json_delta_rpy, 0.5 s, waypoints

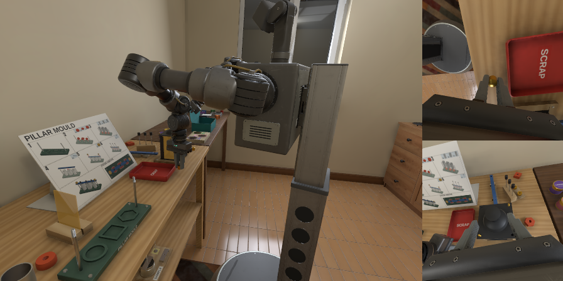R 555 -79 1038, 65 33 -68, 45 -89 0, 64. L 432 92 851, -1 0 -100, 100 -1 -1, 18. Base. Camera -134 827 1267, 46 -84 -30, -87 -49 2

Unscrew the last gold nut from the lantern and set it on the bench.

{"right": {"position": {"x": -0.1, "y": -0.1, "z": -0.4}, "rotation": {"roll": -0.1, "pitch": 0.1, "yaw": 0.0}}, "left": {"position": {"x": -4.9, "y": 7.6, "z": -35.7}, "rotation": {"roll": 0.0, "pitch": 0.0, "yaw": -5.6}, "grip": 0.00}}
